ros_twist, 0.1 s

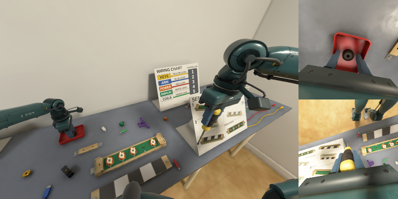R 330 -252 265, 1 1 -100, -23 97 1, 29. L 550 388 21, -1 1 -100, -93 -36 0, 50. Base. Head -8 34. Camera 117 -12 518, 82 -11 -56, -14 -99 0

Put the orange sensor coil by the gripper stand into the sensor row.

right_twist: {linear: {x: 0.000, y: 0.000, z: 0.000}, angular: {x: 0.00, y: 0.00, z: 0.00}}
right_gripper: {position: 0.000}
left_twist: {linear: {x: -0.020, y: 0.033, z: 0.149}, angular: {x: 0.00, y: 0.01, z: 0.09}}
left_gripper: {position: 0.056}
cmd_vel: {linear: {x: 0.000, y: 0.000}, angular: {z: 0.00}}
head: {pan: 0.00, tilt: 0.00}
